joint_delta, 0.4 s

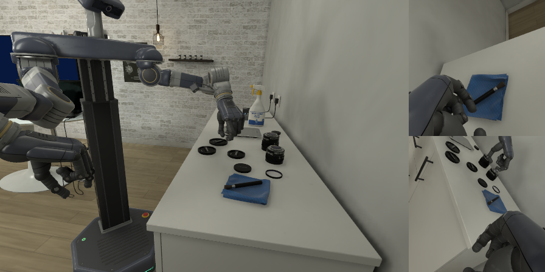R joints -1 78 46 30 1 -114 -101, 618 -166 120, -1 18 -98, -7 98 18, 13, tips 15 27 124, 15 67 126, 7 44 74, -10 40 66, -22 39 60. L joints 61 82 -80 91 73 -63 14, 569 274 123, 2 0 -100, -96 27 -2, 13, tips 18 -27 106, 17 -66 108, 6 -43 74, -10 -41 66, -21 -39 60. Torso joints 549. Camera 1041 -164 346, -77 56 -31, 58 81 3

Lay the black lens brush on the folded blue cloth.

R500501500499500500501499t500500500i500500500m500500500r500500500l501500499 L524513506533517486509500t500501500i500500500m500500500r500500500l500500499 T499
